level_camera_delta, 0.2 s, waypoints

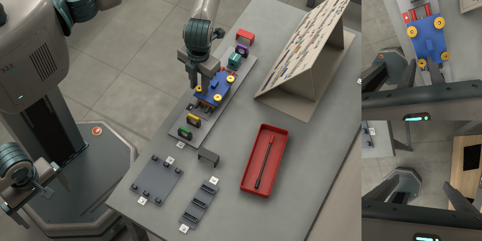R -419 1174 456, 0 100 0, -69 0 -72, 128. L -5 1244 869, 0 100 0, 77 0 -64, 33. Base. Camera 2198, -4 86 52, 100 5 0

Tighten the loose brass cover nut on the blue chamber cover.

R500500500 L500500500500424500500 B500500500
